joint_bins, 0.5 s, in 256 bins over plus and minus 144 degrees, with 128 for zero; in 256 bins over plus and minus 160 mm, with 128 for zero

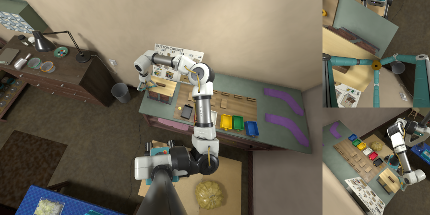R joints 120 6 -129 72 -52 68 161, 600 61 161, 0 0 -100, 38 92 0, 21, tips 0 -17 167, 15 9 167, -14 9 167. Torso joints 330. Base. Camera 99 -7 1030, 35 -3 -94, -9 -100 0

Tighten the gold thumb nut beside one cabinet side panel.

125 129 133 127 123 131 96 43 128 121 130 135 133 131 120 132 132 128 128 128 128
